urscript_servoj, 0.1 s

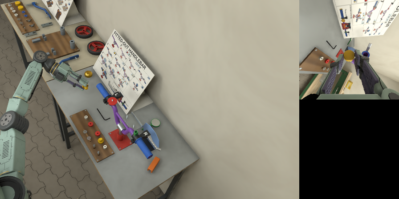R joints -77 85 62 36 48 100 -26, 707 443 166, 58 -71 -40, 47 -11 88, 30. Torso joints 600. Base. Camera 354 -441 1263, 44 45 -78, 82 -56 14
servoj([-1.3440, 1.4844, 1.0743, 0.6278, 0.8433, 1.7490, -0.4545])
rq_move(191)
set_torso([0.600])
set_base([0.000, 0.000, 0.0000])

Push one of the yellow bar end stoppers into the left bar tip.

servoj([-1.3092, 1.4114, 0.9564, 0.6141, 0.7514, 1.6750, -0.3051])
rq_move(255)
set_base([0.000, 0.000, 0.0003])
